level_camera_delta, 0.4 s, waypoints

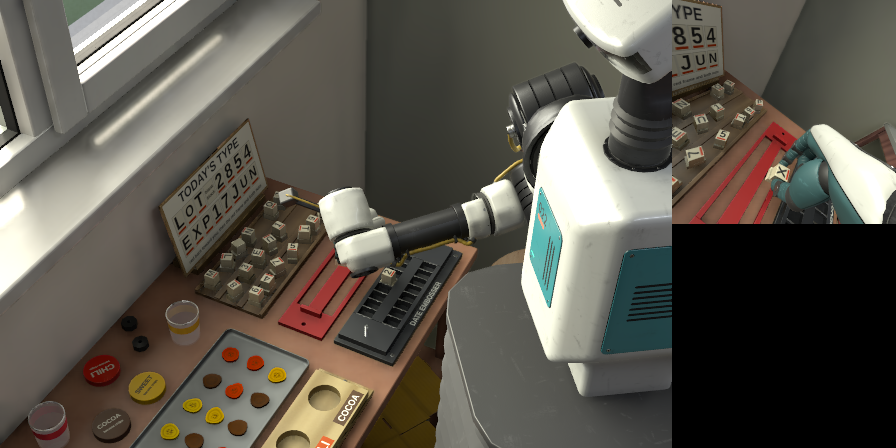R 2 1187 1251, -12 99 6, 34 -1 94, 6, tips 15 32 124, 16 60 125, 7 45 63, -10 42 56, -22 41 51. Base. Camera 1275, -1 67 74, 100 1 0

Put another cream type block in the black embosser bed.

R573502434500513499494t501514496i502487495m500500500r500500500l500500500
